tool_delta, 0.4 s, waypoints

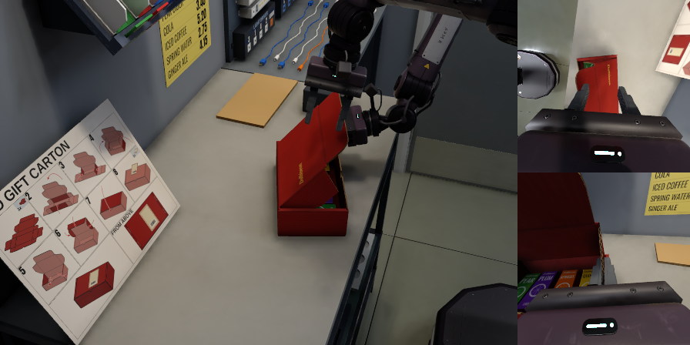R 133 779 1211, -99 17 1, 1 0 100, 2. L 128 624 1009, -18 98 -8, -97 -16 18, 53. Base. Camera 891, 0 60 80, 100 1 0

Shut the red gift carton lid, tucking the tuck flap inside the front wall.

R498501500499499500498 L439523519510489481500 B500500500
